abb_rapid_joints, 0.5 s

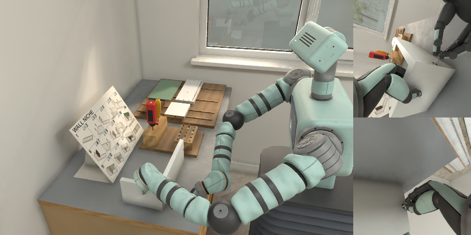R joints 72 -4 -92 67 16 -72 -9, 504 187 70, 100 -6 -1, 3 71 -70, 0, tips 13 33 105, 20 47 106, 5 46 105. L joints 55 45 -46 72 110 -64 -61, 599 180 86, 39 -1 -92, 3 100 0, 11, tips 13 -24 104, 20 -48 105, 6 -48 105. Torso joints 272. Base. Camera 268 936 912, 22 -82 -52, -97 -25 -2
T_ROB_R: MoveAbsJ [72.0,-4.1,-91.8,67.5,16.1,-71.9,-9.4], vmax, fine, tool0;
T_ROB_R: g_MoveTo 0.1;
T_ROB_R: Set_thumb [12.5,33.4,104.7];
T_ROB_R: Set_index [20.1,46.7,105.6];
T_ROB_R: Set_middle [5.4,45.5,104.5];
T_ROB_L: MoveAbsJ [55.1,45.3,-46.0,72.2,110.3,-64.3,-61.5], vmax, fine, tool0;
T_ROB_L: g_MoveTo 11.2;
T_ROB_L: Set_thumb [12.6,-24.4,103.9];
T_ROB_L: Set_index [19.8,-48.1,104.5];
T_ROB_L: Set_middle [6.3,-48.4,105.3];
Set_torso [271.9];
Set_base [0.0,0.0,0.0];

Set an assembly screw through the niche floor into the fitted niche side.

T_ROB_R: MoveAbsJ [72.0,-4.1,-91.9,67.4,16.1,-71.8,-9.4], vmax, fine, tool0;
T_ROB_R: g_MoveTo 32.1;
T_ROB_R: Set_thumb [12.5,16.9,104.7];
T_ROB_R: Set_index [20.2,62.3,105.6];
T_ROB_R: Set_middle [5.4,61.9,105.2];
T_ROB_L: MoveAbsJ [54.9,45.3,-46.0,72.3,110.0,-64.0,-61.7], vmax, fine, tool0;
T_ROB_L: g_MoveTo 0.0;
T_ROB_L: Set_thumb [19.2,-65.4,78.9];
T_ROB_L: Set_index [15.8,-28.6,94.5];
T_ROB_L: Set_middle [3.2,-27.7,92.5];
